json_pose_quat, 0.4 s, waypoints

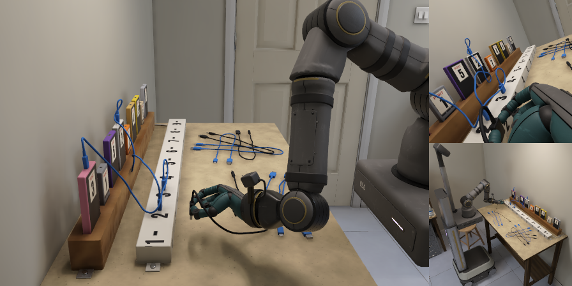R 540 54 889, 95 0 -32, 0 -100 0, 5, tips 14 26 91, 15 50 92, 6 38 53. Base. Camera 522 713 1243, -4 -94 -33, -100 4 1
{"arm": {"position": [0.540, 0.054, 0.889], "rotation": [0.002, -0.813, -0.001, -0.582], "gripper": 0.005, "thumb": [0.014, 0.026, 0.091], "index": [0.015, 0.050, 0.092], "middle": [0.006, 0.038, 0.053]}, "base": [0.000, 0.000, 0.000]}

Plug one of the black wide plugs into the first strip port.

{"arm": {"position": [0.553, 0.062, 0.889], "rotation": [0.000, -0.818, 0.006, -0.575], "gripper": 0.000, "thumb": [0.015, 0.035, 0.087], "index": [0.016, 0.041, 0.088], "middle": [0.006, 0.037, 0.053]}}
